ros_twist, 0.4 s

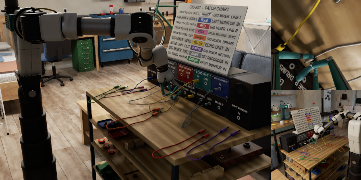R 697 -148 -17, 32 2 -95, -42 90 -12, 36, tips 0 -15 167, -38 -21 122, -12 7 167. Base. Camera -212 -1421 569, 45 84 -31, 88 -48 -2

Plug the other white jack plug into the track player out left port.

twist: {linear: {x: 0.000, y: 0.000, z: 0.000}, angular: {x: 0.00, y: 0.00, z: 0.00}}
gripper: {position: 0.032}
thumb: {thumb_x: 0.000, thumb_y: 0.006, thumb_z: 0.007}
index: {index_x: 0.000, index_y: 0.000, index_z: 0.000}
middle: {middle_x: 0.007, middle_y: -0.005, middle_z: 0.005}
cmd_vel: {linear: {x: 0.000, y: 0.000}, angular: {z: 0.000}}
